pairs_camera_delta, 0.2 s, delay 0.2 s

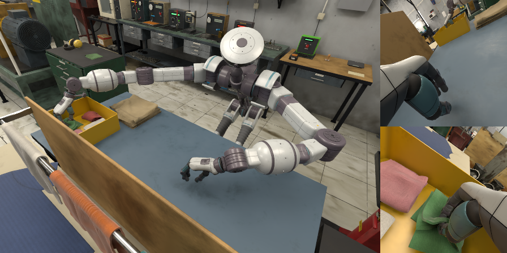R -776 -22 1257, -6 80 60, -60 45 -65, 3, tips 22 48 151, 30 71 153, 6 72 152. L 13 241 935, -29 72 63, 94 35 2, 25, tips 21 -36 153, 30 -80 155, 6 -81 154. Base. Camera 825, 5 -79 -61

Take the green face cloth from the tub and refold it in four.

R: position x=-2 y=+4 z=+0 rotation rx=+0.2 ry=+0.0 rz=+0.0 grip=-3 thumb thumb_x=+2 thumb_y=+22 thumb_z=-9 index index_x=-1 index_y=-15 index_z=-5 middle middle_x=+1 middle_y=-6 middle_z=-2 | L: position x=-1 y=+0 z=+0 thumb thumb_x=+0 thumb_y=+0 thumb_z=+0 index index_x=+0 index_y=+0 index_z=+0 middle middle_x=+0 middle_y=+0 middle_z=+0 | base forward=+0 left=+0 turn_left=+0.0
